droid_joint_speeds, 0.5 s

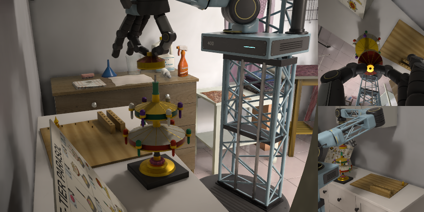R joints 33 73 93 101 -73 90 145, 691 196 1161, 0 1 -100, 24 -97 -1, 15, tips 0 -22 158, 30 106 171, 0 17 160, -30 106 171. Torso joints 638. Base. Camera 1205 898 1283, -58 -76 -30, -79 61 -2

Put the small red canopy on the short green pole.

[-0.07, 0.05, -0.09, -0.01, -0.06, -0.07, 0.12, 1.00, 0.000, 0.000, 0.000, 0.000, 0.000, 0.000, 0.000, 0.000, 0.000, 0.000, 0.000, 0.000, -0.001, 0.000, 0.000, 0.000]
